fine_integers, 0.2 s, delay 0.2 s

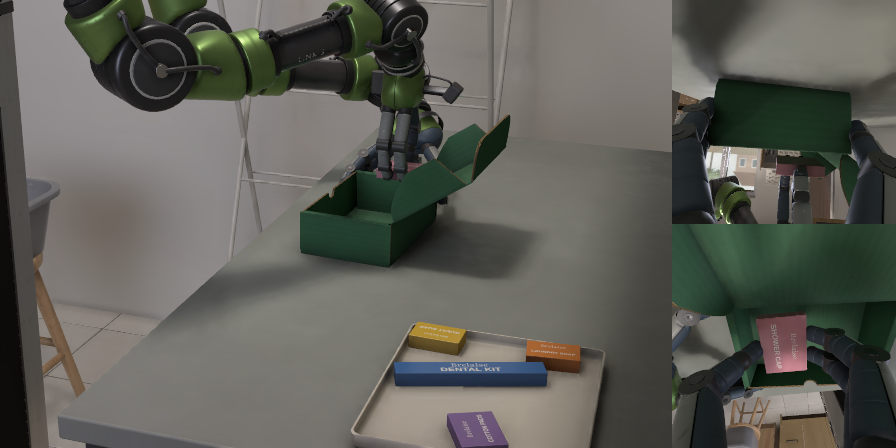R 476 222 101, 0 0 -100, -12 -99 0, 39, tips 0 -28 145, 12 28 146, -12 28 146. L 457 289 40, -9 -83 -56, 99 -11 0, 126, tips 0 74 145, 12 -72 147, -12 -76 145. Base. Camera 721 -1247 558, -21 91 -35, 97 23 2
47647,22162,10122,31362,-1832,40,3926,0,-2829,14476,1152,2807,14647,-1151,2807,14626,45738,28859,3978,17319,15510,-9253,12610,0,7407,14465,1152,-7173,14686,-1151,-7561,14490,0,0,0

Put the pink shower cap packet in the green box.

47398,21568,3212,31283,-2413,-20,2486,0,-1549,14105,1152,1645,14364,-1151,1748,14353,45738,28838,3965,17328,15506,-9234,11587,0,6218,14829,1151,-5898,15015,-1152,-6748,14821,-2,-5,-3
